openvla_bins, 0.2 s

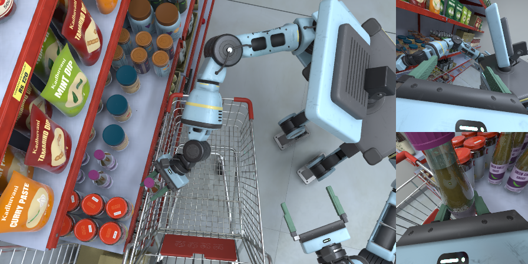R -154 186 1301, -73 62 29, -59 -78 19, 46. L 274 169 1027, -33 -90 30, 94 -35 -2, 110. Camera 2257, 0 -24 -97

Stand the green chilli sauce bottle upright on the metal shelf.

113 126 131 128 127 126 84 128 128 128 128 128 128 255
